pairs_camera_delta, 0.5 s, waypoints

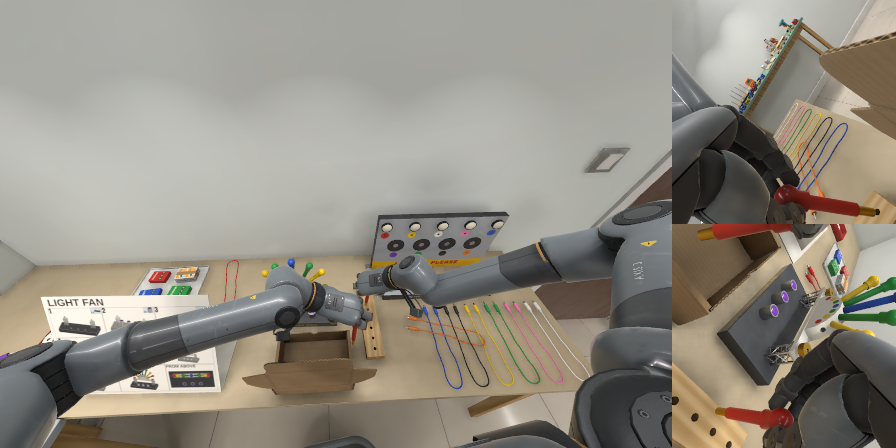R 106 210 710, 11 37 92, -99 7 9, 12, tips 17 32 123, 25 62 125, 6 61 124, -13 42 57. L 48 248 570, 33 54 77, -92 2 38, 12, tips 17 -32 123, 25 -61 124, 6 -61 124, -13 -41 58. Base. Camera 782, 0 -74 -67

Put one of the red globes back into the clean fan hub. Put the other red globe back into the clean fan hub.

R: position x=-22 y=-14 z=+3 rotation rx=-9.6 ry=+3.4 rz=+19.0 grip=-12 thumb thumb_x=+3 thumb_y=+24 thumb_z=-9 index index_x=-1 index_y=-14 index_z=-5 middle middle_x=+0 middle_y=-13 middle_z=-6 ring ring_x=+0 ring_y=+1 ring_z=+0 | L: position x=-94 y=-36 z=-14 rotation rx=-11.8 ry=-28.1 rz=-17.6 grip=-12 thumb thumb_x=+4 thumb_y=-33 thumb_z=-16 index index_x=-1 index_y=+18 index_z=-7 middle middle_x=+0 middle_y=+16 middle_z=-8 ring ring_x=+0 ring_y=-2 ring_z=-1 | base forward=+0 left=+0 turn_left=+0.0
